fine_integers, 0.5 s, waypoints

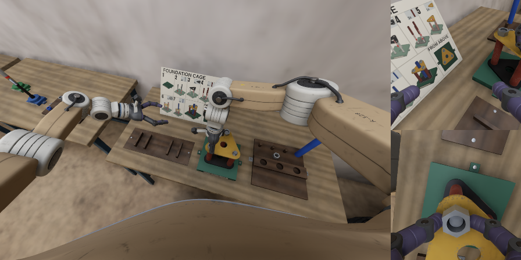R 377 -104 174, -1 0 -100, 99 -17 0, 25, tips 0 -21 146, 0 21 146. L 521 109 252, 25 -83 -50, -96 -28 0, 83, tips 0 50 146, 0 -50 146. Base. Head -5 57. Camera 86 -5 773, 54 -5 -84, -9 -100 0
37670,-10365,17436,-23974,-20295,108,2500,0,-2070,14583,0,2090,14612,52149,10925,25216,18433,-13744,10630,8292,0,4999,14599,0,-4953,14615,0,0,0,-880,9963

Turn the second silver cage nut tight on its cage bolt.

37711,-10415,17433,-15411,-27389,-8,3909,0,-2875,14608,0,2858,14637,52188,10931,25189,18439,-13743,10621,8287,0,5007,14598,0,-4970,14616,-3,8,4,-888,9945
